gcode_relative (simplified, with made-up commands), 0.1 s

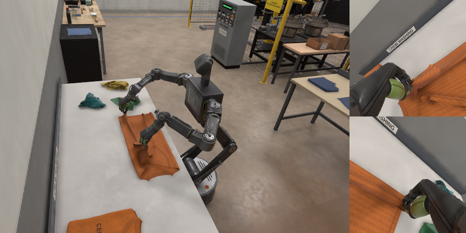R 568 -259 893, 0 0 -100, 100 -1 0, 0, tips 15 35 124, 21 50 125, 4 48 126, -12 47 122, -28 49 109. L 515 240 980, 1 0 -100, -100 1 -1, 0, tips 16 -44 122, 21 -57 125, 4 -56 124, -13 -53 122, -27 -55 109. Base. Camera 809 1338 2001, -32 -75 -58, -94 34 8

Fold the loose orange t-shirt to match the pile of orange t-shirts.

T1 G91 G1 X-4.3 Y0.0 Z-2.4
T2 G91 G1 X-11.7 Y-0.3 Z-7.2
